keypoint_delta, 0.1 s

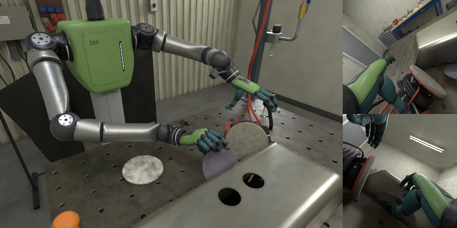R 153 453 558, 71 53 -46, 44 -85 -30, 34, tips 18 16 120, 16 83 123, 5 49 99, -10 40 66, -21 39 59. L 284 371 694, 16 98 -13, -82 21 54, 96, tips 15 37 106, 21 -130 107, 4 -130 108, -12 -131 105, -30 -124 84. Camera 544, -1 47 88, 100 2 0

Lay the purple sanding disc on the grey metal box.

R500500500473552518527448482t498472503i507522501m499551526r500500500l500500500 L500500500t501500500i500499500m500500500r500500500l500499499
